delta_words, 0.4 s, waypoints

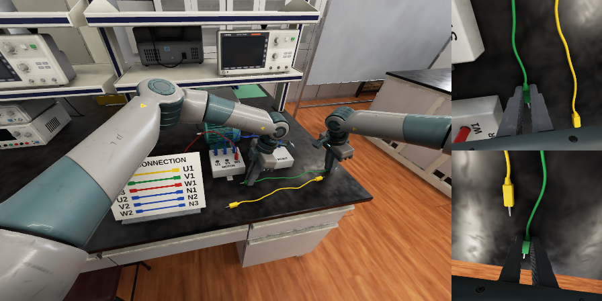R 453 531 506, 27 96 5, -19 0 98, 14. L 95 532 439, -23 97 -5, 20 0 -98, 12. Base. Camera 546, 0 65 76, 100 0 0

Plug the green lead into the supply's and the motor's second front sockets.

R left 4 up 10 tipnear 1 cw 3 tipleft 2 close 14 L up 15 tipright 3 close 12 B500500500
